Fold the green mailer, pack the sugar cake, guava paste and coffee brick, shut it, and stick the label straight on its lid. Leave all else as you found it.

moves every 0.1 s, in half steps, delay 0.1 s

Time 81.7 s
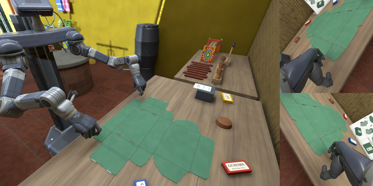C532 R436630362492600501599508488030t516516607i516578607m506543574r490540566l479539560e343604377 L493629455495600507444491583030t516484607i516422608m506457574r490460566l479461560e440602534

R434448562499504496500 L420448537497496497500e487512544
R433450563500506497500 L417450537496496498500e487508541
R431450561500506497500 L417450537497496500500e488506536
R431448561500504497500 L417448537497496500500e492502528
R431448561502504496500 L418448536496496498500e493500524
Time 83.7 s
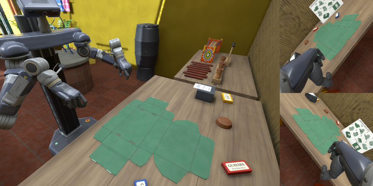C532 R424605379500600500598500480030t516516607i516578607m506543574r490540566l479539560e347607361 L473605460500600500438500578030t516484607i516422608m506457574r490460566l479461560e454605538

B539498501
B530498501
B519499500
hold
hold
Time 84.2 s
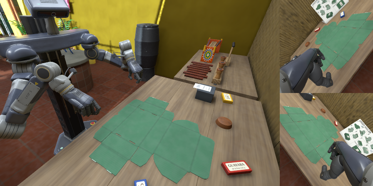C532 R440605368500600500598500481030t516516607i516578607m506543574r490540566l479539560e363607350 L489605449499600500437499578030t516484607i516422608m506457574r490460566l479461560e470605528

hold
hold
hold
hold
hold
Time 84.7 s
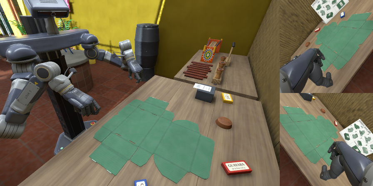C532 R440605368500600500598500481030t516516607i516578607m506543574r490540566l479539560e363607350 L489605450500600500437500578030t516484607i516422608m506457574r490460566l479461560e470605528

R500500500 L500500500
R514510489501502502500 L516510492501498502500
R528518474500504503500 L536520484503496503500
R539524466501506504500 L549524478503494503500
R545528460501508504500 L554528474503494500500
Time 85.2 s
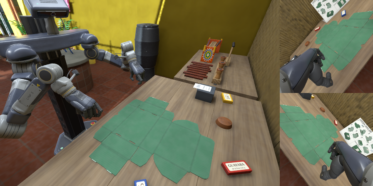C532 R443607365499600500598501479030t516516607i516578607m506543574r490540566l479539560e364607351 L493607448498600501436498577030t516484607i516422608m506457574r490460566l479461560e471605526

R545530460500508503500 L557530474503494500500
R547530459500508503500 L557530474503492503500
R547530459501508504500 L557530474503492503500e512488477
R547530459503508503500 L558530473503494500500
R547530459500508503500e526486500 L558530473503492500500
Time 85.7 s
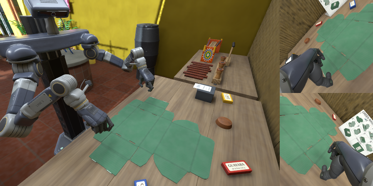C532 R456615354494600502596507472030t516516607i516578607m506543574r490540566l479539560e371606351 L509615440495600504431493573030t516484607i516422608m506457574r490460566l479461560e473604520

R547530459500508503500e528482500 L557528474503492503500
R547530459500508503500 L557528474503494503500
R547528459500508503500 L558530473501494502500
R547528459500508503500 L558530473503492500500
R547528459501508502500 L555528473503492500500
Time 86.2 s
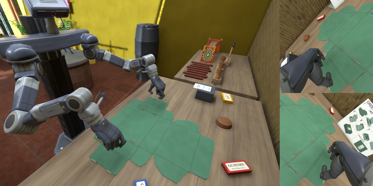C532 R470624342489599504593511465030t516516607i516578607m506543574r490540566l479539560e380602352 L526624433491599507427489568030t516484607i516422608m506457574r490460566l479461560e477600510

R541524464501506502500 L549524475501494502500
R531520472500506503500 L539520481501494502500
R519510485 L521510491
L506500498
hold
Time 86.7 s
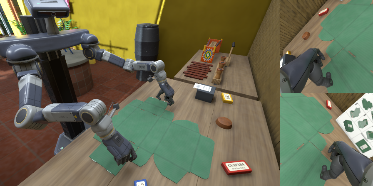C532 R480631334487599506591515460030t516516607i516578607m506543574r490540566l479539560e389598355 L538631427488599509424485563030t516484607i516422608m506457574r490460566l479461560e478596500

hold
hold
hold
L498500501
L500502500
hold
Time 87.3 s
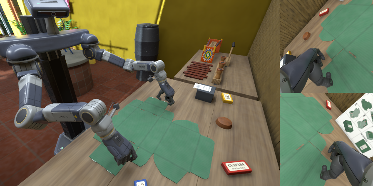C532 R480631334487599505591514460030t516516607i516578607m506543574r490540566l479539560e389598355 L538630427489599509424486563030t516484607i516422608m506457574r490460566l479461560e478596500

hold
hold
R500522500 L497522500
R499544498 L497542500
R499542498 L497542500e495514504
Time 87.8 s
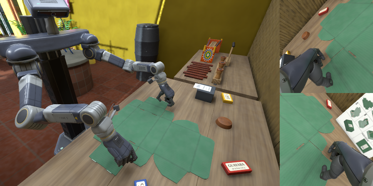C532 R480636334487599506591514460030t516516607i516578607m506543574r490540566l479539560e388600356 L538636427489599509424486563030t516484607i516422608m506457574r490460566l479461560e477598499

R499528498e496508501 L498530501
R498520501 L500520503
R498514501 L498514501
R498510501
Ri500501501
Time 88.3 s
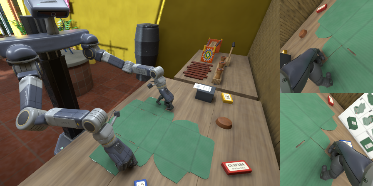C532 R480640333488599505591513460029t516516607i516577606m506543574r490540566l479539560e388602356 L538640427490599508424487563030t516484607i516422607m506457574r490460566l479461560e477600500

Li500499501
hold
R497506505i499502502 L496506501i500498502
R497504515i499502503 L485506497
R497502525i499502503 L476504496
R499504524 L483504501
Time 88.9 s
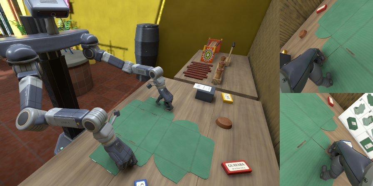C532 R480640335488599505591513460030t516516607i516578607m506543574r490540566l479539560e387602356 L537640426490599508424487563030t516484607i516422607m506457574r490460566l479461560e477600500

R502506519501498502500 L495504509i500498502
R507506518 L501506514501498502500
R507506515 L503506516i499500501
R505506512 L500506513
hold
